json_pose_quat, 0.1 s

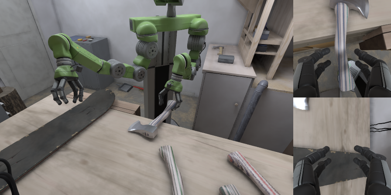R 377 -686 198, 55 -7 -83, 63 -62 47, 62, tips 18 -39 147, 18 39 147, -18 39 147, -18 -39 147. L 414 -212 55, 17 -36 -92, -85 -52 5, 61, tips 19 38 147, 18 -39 147, -18 -39 147, -18 45 147. Camera 1012 -579 562, -78 31 -55, 38 92 -2
{"right": {"position": [0.377, -0.686, 0.198], "rotation": [0.155, 0.865, 0.410, 0.246], "gripper": 0.062, "thumb": [0.018, -0.039, 0.147], "index": [0.018, 0.039, 0.147], "middle": [-0.018, 0.039, 0.147], "ring": [-0.018, -0.039, 0.147]}, "left": {"position": [0.414, -0.212, 0.055], "rotation": [0.121, 0.857, -0.473, 0.164], "gripper": 0.061, "thumb": [0.019, 0.038, 0.147], "index": [0.018, -0.039, 0.147], "middle": [-0.018, -0.039, 0.147], "ring": [-0.018, 0.045, 0.147]}}

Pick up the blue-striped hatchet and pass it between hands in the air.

{"right": {"rotation": [0.154, 0.865, 0.410, 0.246]}, "left": {"position": [0.446, -0.249, 0.061], "rotation": [0.079, 0.876, -0.456, 0.137], "gripper": 0.045, "thumb": [0.019, 0.030, 0.146], "index": [0.018, -0.027, 0.145], "middle": [-0.018, -0.028, 0.145], "ring": [-0.018, 0.036, 0.146]}}
